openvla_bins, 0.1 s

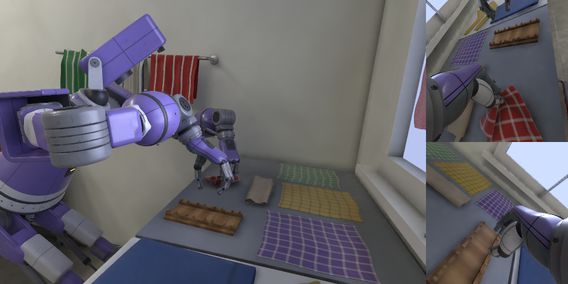R -5 119 742, -6 98 21, 98 10 -17, 40, tips 15 19 124, 21 74 125, 4 74 125, -12 74 122. L 40 128 1012, -13 92 36, -36 -38 85, 0, tips 16 -37 125, 22 -51 126, 8 -49 126, -12 -47 122. Base. Camera 1157, 6 -98 -21

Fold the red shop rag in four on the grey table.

128 128 128 128 128 128 107 128 128 128 128 128 128 128 128 128 128 128 128 126 131 123 131 128 129 0 128 128 128 128 128 128 128 128 128 128 128 128 128 128 128
